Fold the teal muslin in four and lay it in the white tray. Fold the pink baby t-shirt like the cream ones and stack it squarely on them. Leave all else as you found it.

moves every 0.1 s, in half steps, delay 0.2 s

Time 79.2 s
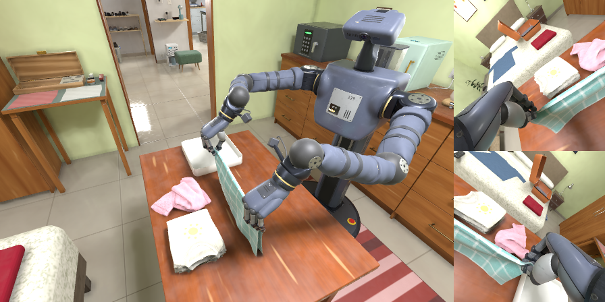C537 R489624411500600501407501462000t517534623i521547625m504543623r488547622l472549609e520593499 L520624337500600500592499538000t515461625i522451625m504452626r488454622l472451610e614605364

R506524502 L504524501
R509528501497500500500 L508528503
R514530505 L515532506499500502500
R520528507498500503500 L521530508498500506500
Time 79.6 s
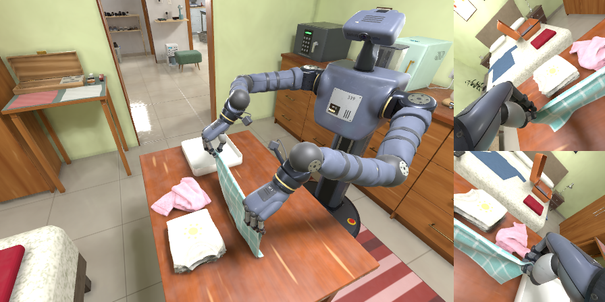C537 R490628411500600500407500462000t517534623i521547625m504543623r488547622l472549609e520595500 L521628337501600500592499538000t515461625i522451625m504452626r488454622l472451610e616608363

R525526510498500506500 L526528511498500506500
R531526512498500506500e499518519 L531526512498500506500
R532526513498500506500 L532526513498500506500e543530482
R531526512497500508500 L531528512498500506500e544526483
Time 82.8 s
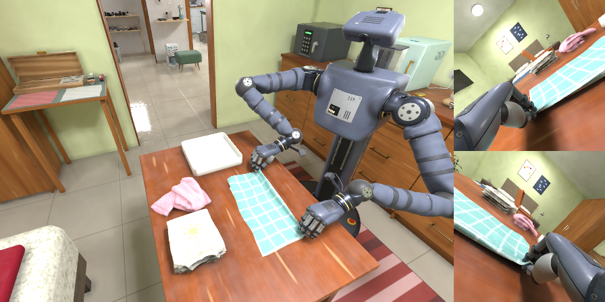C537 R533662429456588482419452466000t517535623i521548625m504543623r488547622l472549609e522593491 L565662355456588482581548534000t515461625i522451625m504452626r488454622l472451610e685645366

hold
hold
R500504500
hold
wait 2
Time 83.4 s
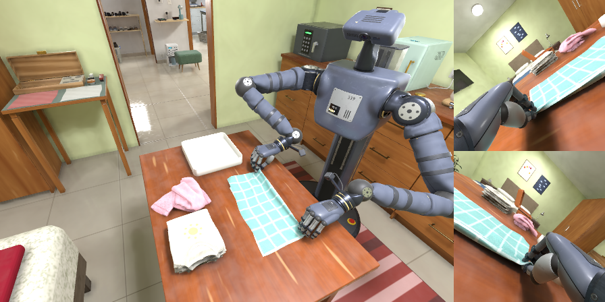C537 R533662429456588482419452466000t517535623i521548625m504543623r488547622l472549609e522594491 L565662355456588482581548534000t515461625i522451625m504452626r488454622l472451610e685646366

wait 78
R504504501e500490497 L503502502
R508504503e501482488 L508502503
R512502504500500497500e504482488 L512502504501500498500
R515502506e505478486 L515504506
R519502508501500498500e504478484 L519502508501500496500
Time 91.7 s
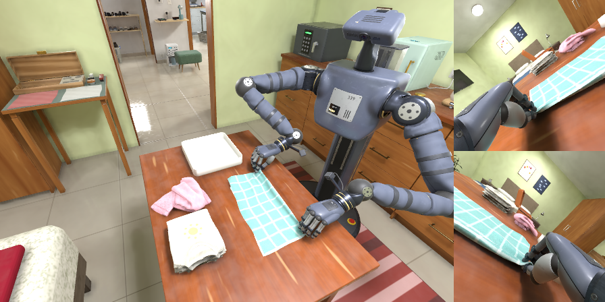C537 R535663430456588482419452466000t517535623i521548625m504543623r488547622l472549609e523592489 L566662356456588482581548534000t515461625i522451625m504452626r488454622l472451610e687645366

R520502510502500497500e506484485 L520504510e507486497
R520502510e505486486 L520502507501500498500e516488492
R521504508502500497500e506486485 L520506507502502497500e517490490
R518502506e506482485 L518502506e515486493
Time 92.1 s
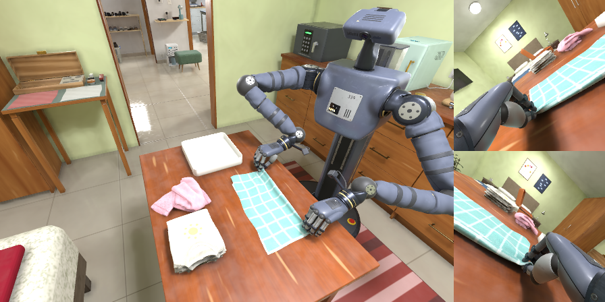C537 R539663431458589482418454466000t517535623i521548625m504543623r488547622l472549609e524590486 L570663358458589482582545534000t515461625i522451625m504452626r488454622l472451610e690644366

R514502505501502498500e508482486 L514502508501500498500e511490495
R511502505e504480488 L511502505
R506502505501500498500e507482490 L508502503
Re504482495
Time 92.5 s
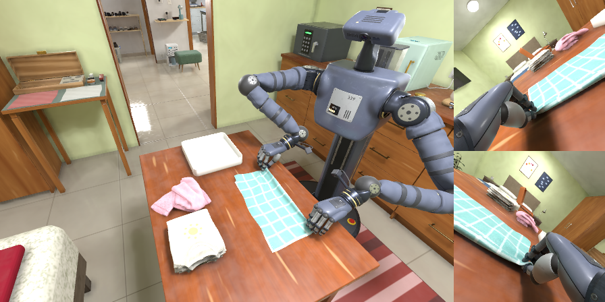C537 R542663433459590483417456466000t517535623i521548625m504543623r488547622l472549609e526588482 L573663359459590484583544534000t515461625i522451625m504452626r488454622l472451610e693642365

hold
hold
hold
R502502501498500499500t502530487i497481490 L500504500501500498500t505463480r500499500
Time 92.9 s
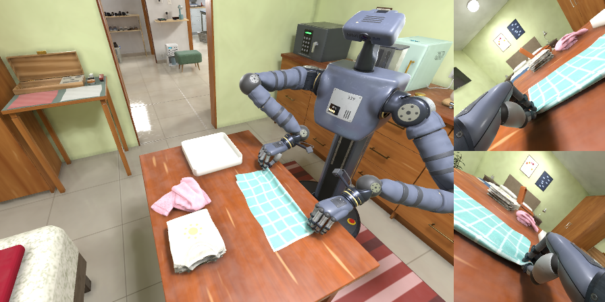C537 R543663433460590484417456466000t517535623i521548625m504543623r488547622l472549609e526586481 L574663359459590484583544534000t515461625i522451625m504452626r488454622l472451610e693642365

Rt501522492i498489495m500501499r499505500l499505501 L502504501t504473487i498512494m501503496r499494500l499495500
R503502502t499504499i500507500m500511501r499513500l498511501 Lt501495496i499495499m500490499r499487500l498486501
Rt499491501i500518500m500522502r499520500l499517501 L502502501498500499500t500512500i499484501m500482500r499478502l500481500
Rt499487501i502519500m500520501r500516500l501516500 L503502500t500516500i499482500m500486500r500484500
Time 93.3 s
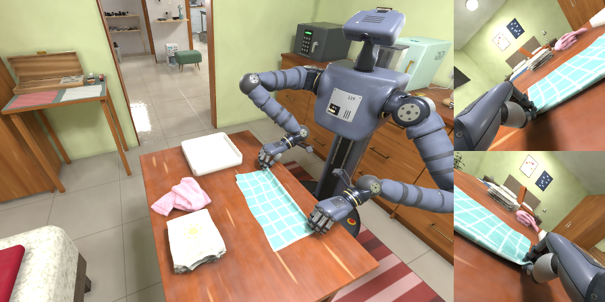C537 R543663433460590483417457466000t516537623i519551625m504547623r487552622l471554609e526586481 L574663360460590484583543535000t515460624i523449625m504448625r487448622l471446610e693642365

Rt499487502m500515501r501509500 Lt500516501i499484500m500488500r501492499
Rt499495501i500506500r501504500l501505499 Lt500507500i499493499m500495500r501497499l501496499
Ri500501500 Lt500501500i500499500
Ri500499500 Lr500499500
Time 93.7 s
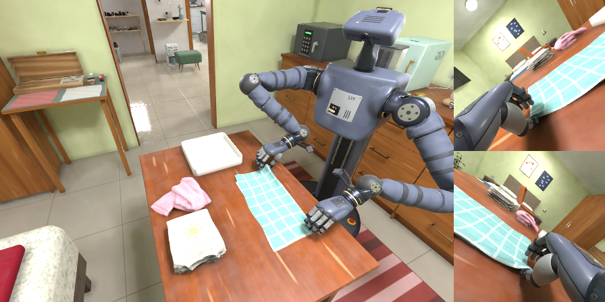C537 R543663433460590483417457466029t515525624i521569625m504568625r487568622l472570609e526586481 L574663359460590484584543534029t515475624i521431625m504432625r487432622l472431609e694641365

R503504500 L502502501l500499500
R506502502501500498500 L505502504
R512502504502500497500 L511500505501500498500
R517500507502500497500 L519498508502500497500
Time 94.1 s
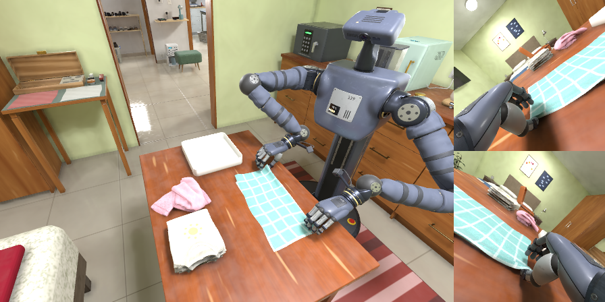C537 R544663433460590483416457466028t515525624i521568625m504569625r487569622l472570609e526587481 L575663360460590484584543534028t515475624i521432625m504432625r487431622l472429609e694641365

R523498509504500495500 L523496509502500494500
R527492510504500491500e506472492 L525492510503500492500
R525486510505500489500e507458493 L525486510505500489500
R515482506505500489500e504458505 L517482507505500489500
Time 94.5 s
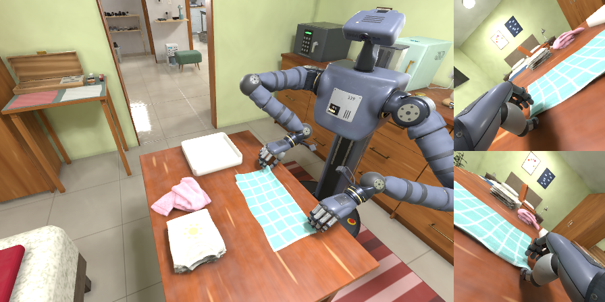C537 R549662435464592486415462465028t515525625i521568625m504569625r487569622l472570609e527585479 L579662362464592485585539535028t515475624i521432625m504432625r487431622l472429609e697638364

R508480503504500488500 L508478503504500488500
R502476501504500488500 L502476501504500488500
R500474500504500488500 L500474500504500488500
R500472500505500489500 L502474501505500489500
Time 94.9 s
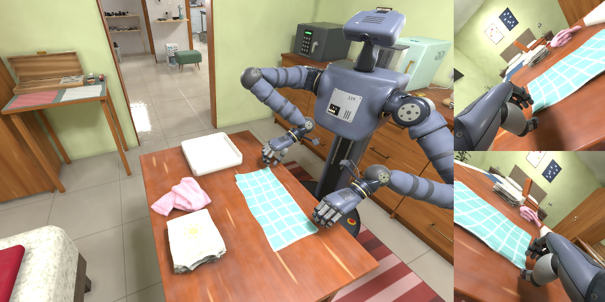C537 R551657436472595489412470464028t515525625i521568625m504569625r487569622l472570609e527579482 L582657363472595488588531536028t515475624i521432625m504432625r487431622l472429609e695634360

R500470500505500489500 L502470501505500489500
R500468500503500490500 L500466500504500488500
R500466500503500490500 L497466500504500488500
R497468500504500491500 L497470500504500491500
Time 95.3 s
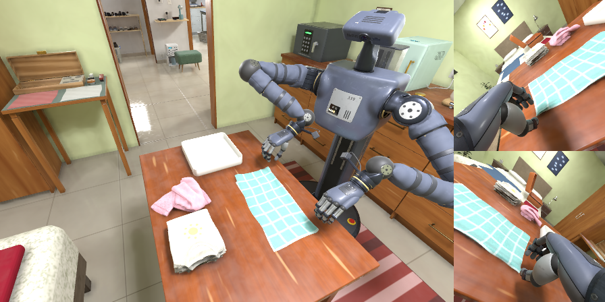C537 R551650436480598492410478463028t515525625i521568625m504569625r487569622l472570609e525572489 L582650363480598492590522537028t515475624i521432625m504432625r487431622l472429609e690631356

R498474499503500492500 L498474499503500492500
R500482500502500494500 L500480497
R500488500 L500488500502500497500
R500496500501500498500 L500496500501500498500
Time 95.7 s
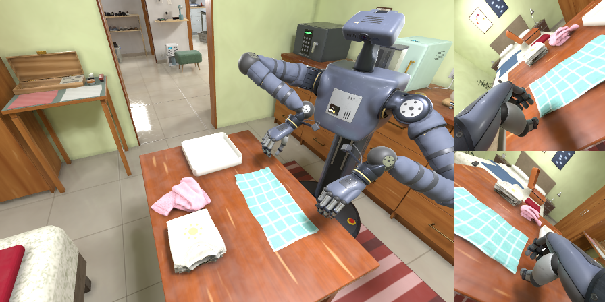C537 R552644436486599494409484463028t515525625i521568625m504569625r487569622l472570609e525568494 L582644363485599494591516538028t515475624i521432625m504432625r487431622l472429609e685630354

hold
hold
hold
hold
R500504500500502497500
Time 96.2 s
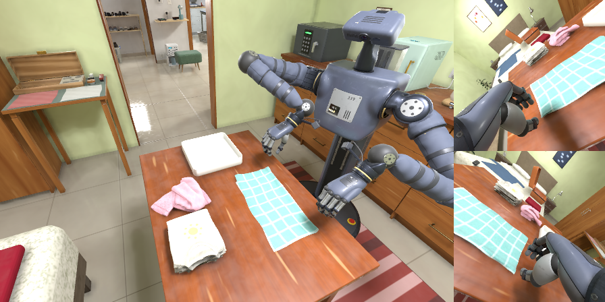C537 R552644436486599494408485462028t515525625i521568625m504569625r487569622l472570609e525567495 L582643363486599494591515538028t515475624i521432625m504432625r487431622l472429609e684629354

R502506501497506493500
R504510501497510488500
R508514499494516481500e497502510
R510516497493524473500e493506517
R512516497490530466500e491516523
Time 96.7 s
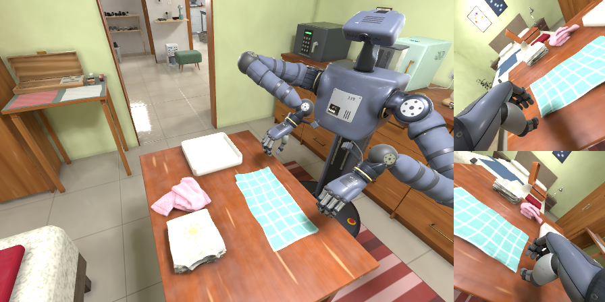C537 R553645436493600493406491468028t515525625i521568625m504569625r487569622l472570609e524569496 L582643363486599494591515538028t515475624i521432625m504432625r487431622l472429609e684629354

R516518494489536460500e489522526
R519518491488542455500e489524529
R521514488486548448500e490526535
R523508485485556442500
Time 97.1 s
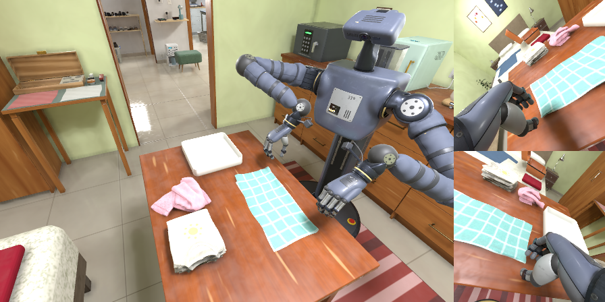C537 R557648435516598485402515491028t515525625i521568625m504569625r487569622l472570609e522574501 L582643363486599494591515538028t515475624i521432625m504432625r487431622l472429609e684629354

R523500482486562438500
R522492476487568432500
R519484470488572427500e494532543
R514474463489574423500e497532542
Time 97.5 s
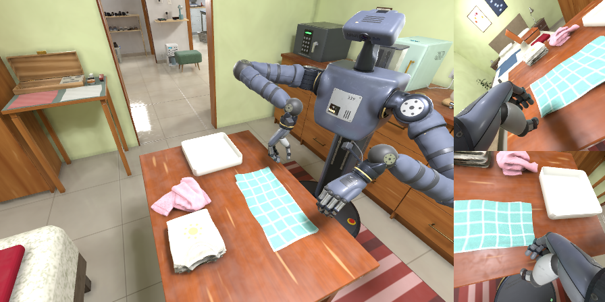C537 R563648431545581462422556527028t515525625i521568625m504569625r487569622l472570609e519583509 L582643363486599494591515538028t515475624i521432625m504432625r487431622l472429609e684629354

R509460457491574420500e498536540
R503450451492572415500e498536538
R499438443491570413500e501532530
R492428435490564411500e501528523
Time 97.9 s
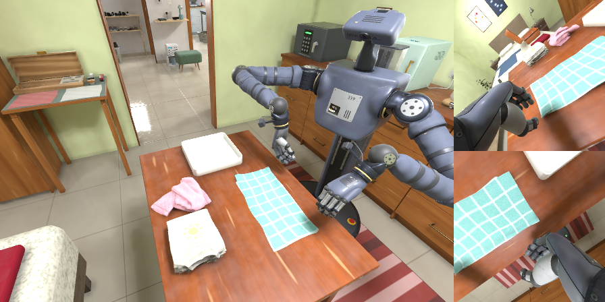C537 R566640421552548430487586549028t515525625i521568625m504569625r487569622l472570609e518591517 L582643363486599494591515538028t515475624i521432625m504432625r487431622l472429609e684629354

R487420429487558412500e501524513
R481416424486554413500e501524498
R475414418485550415500e501528488
R469416416484546417500e501524474
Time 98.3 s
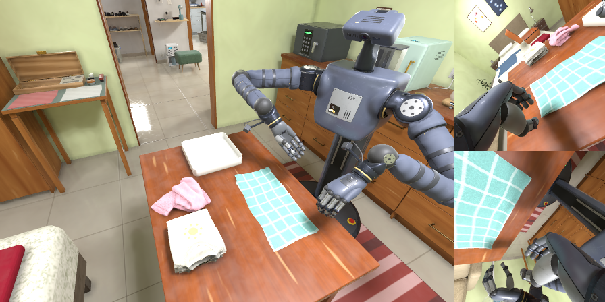C537 R563622406533514407561572532028t515525625i521568625m504569625r487569622l472570609e519597519 L582643363486599494591515538028t515475624i521432625m504432625r487431622l472429609e684630354

R463426414486546421500e502524462
R453442415489546426500e503522458
R448460415494546429500e505522452
R443484422500548431500e506518450
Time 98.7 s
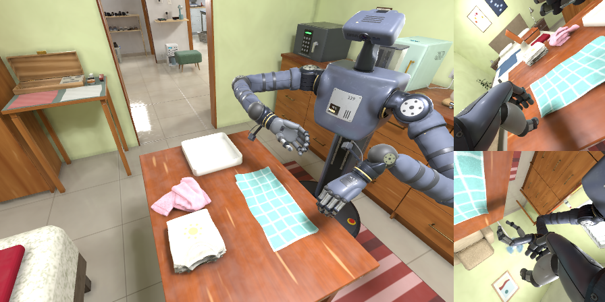C537 R555604387500495400597523499028t515525625i521568625m504569625r487569622l472570609e519602512 L582643363486599494591515538028t515475624i521432625m504432625r487431622l472429609e684629354

R441508428509548433500
R441534438520546435500
R444550447526544440500e512520452
R450566459531544443500e513516455
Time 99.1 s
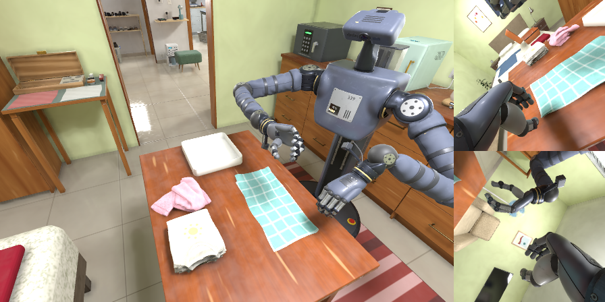C537 R540602371465509407590475464028t515525625i521568625m504569625r487569622l472570609e521607502 L582643363486599494591515538028t515475624i521432625m504432625r487431622l472429609e684629354

R458578472537540448500e512512459
R462580485539536452500e512510462
R467580498543532457500e512508467
R472574512545528461500e510504473
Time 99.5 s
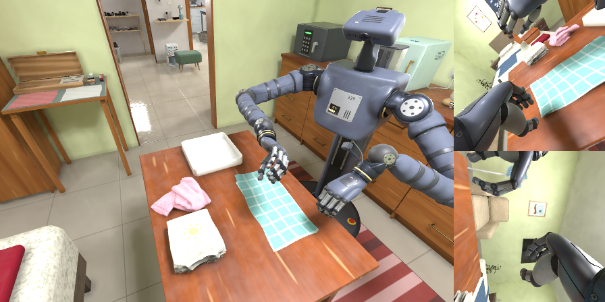C537 R529618365451548428559457431028t515525625i521568625m504569625r487569622l472570609e524611493 L582643363486599494591515538028t515475624i521432625m504432625r487431622l472429609e684629354

R475566524546522464500e508504479
R478554534543516467500e504498484
R485542541541510468500e503496490
R490530545538504471500e501492491
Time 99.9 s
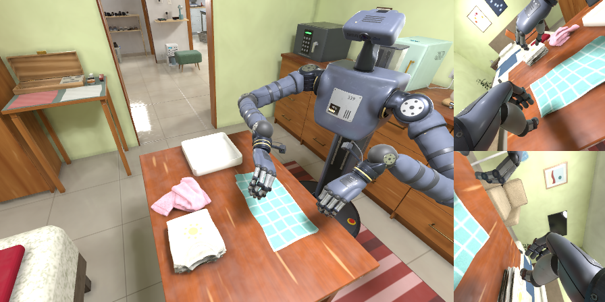C537 R522634369458581458533471410028t515525625i521568625m504569625r487569622l472570609e526613489 L582643363486599494591515538028t515475624i521432625m504432625r487431622l472429609e684629354

R494522545534498473500e500492493
R497512545529494474500e499492494
R500504542525492476500e499492494
R502498538521490478500e498488496
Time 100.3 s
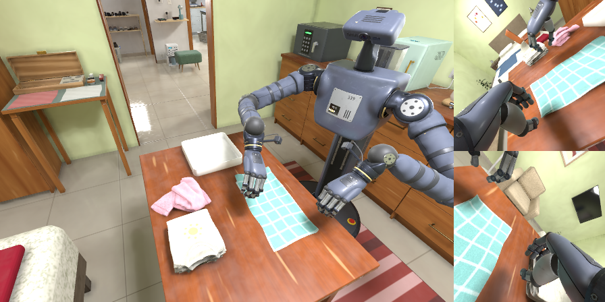C537 R521641379477596483527490404028t515525625i521568625m504569625r487569622l472570609e526613488 L582643363486599494591515538028t515475624i521432625m504432625r487431622l472429609e684629354

R505494533517490480500e500492497
R506492529512490484500
R507494525509490487500
R503496520507492490500
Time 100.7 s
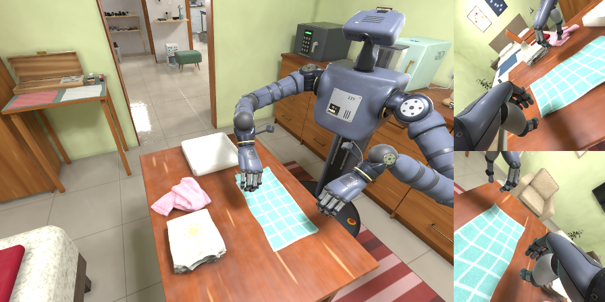C537 R523640388493600496533498406028t515525625i521568625m504569625r487569622l472570609e526612488 L582643363486599494591515538028t515475624i521432625m504432625r487431622l472429609e684629354

R501496513503494492500
R500498507502498494500
hold
hold
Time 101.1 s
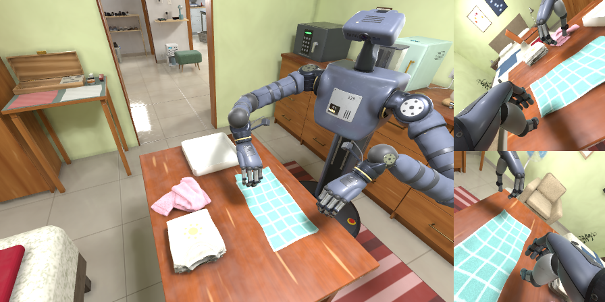C537 R523638391500600499538499408028t515525625i521568625m504569625r487569622l472570609e526612488 L582643363486599494591515538028t515475624i521432625m504432625r487431622l472429609e684629354

Ri500501500l500501500 Lt500501500i500498500m500498500r500498500l500498500
Rt500491500i500509500m500509500r500509500l501509500 L499502502500504500500t500510500i500490500m500490500r500490500l500491500
Rt500486500i500514500m500514500r500511500l501512500 L498502503500510500500t500514500i500486500m500486500r500488500l500487500
R501504498r500511500 L496502505500516497500m500489500r500489500
Rm500506500r500506499l500505500 L495502506500522497500l500494500
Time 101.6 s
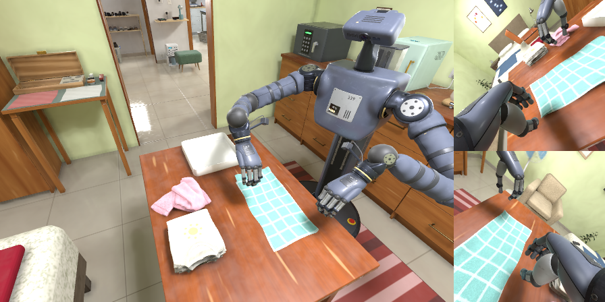C537 R523638392500600500538500407037t514521625i521573625m504573625r487574622l472576609e526612488 L582643363486599495592515536039t515480624i521426625m504426625r487425622l472424609e684629354

R501504498l500503500 L494502508500526497500
R501504498 L493502510500526497500
R501504498r500501500 L492502511500528497500
R501506498 L491502513500528497500
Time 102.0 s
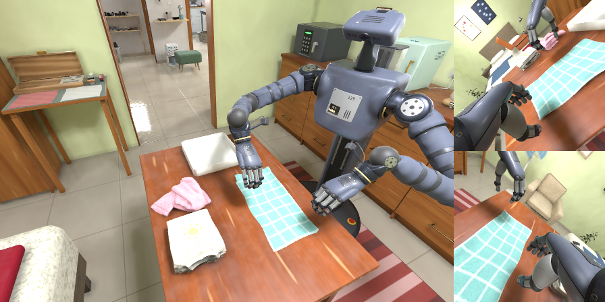C537 R524639391500600500538500407056t514511625i521582625m504582625r487582621l473584609e526612487 L581643365488599496597513520056t515489624i521418625m504418625r487417622l472415609e684627353

R502506497 L489504515500528497500
R502506497 L489504515500528497500
R502508497 L488502516500530497500
R502508497 L487502518498530496500
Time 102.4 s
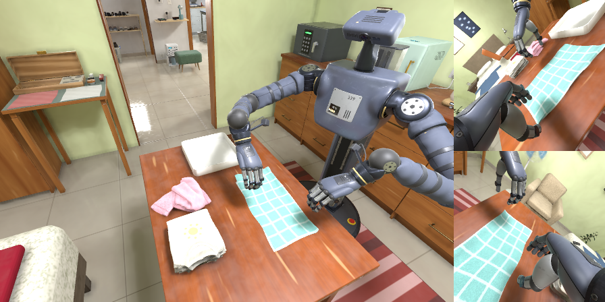C537 R524639391500600500538500407056t514511624i521582625m504582625r487583621l473584609e526612487 L579644368489599498599511499056t515489624i521418625m504418625r487417622l472415609e681627352

R501508496502500501500 L486504519498528496500
R501508496 L486504519500528497500
R501510496 L486504519500528497500
R502512497 L486502519500528497500
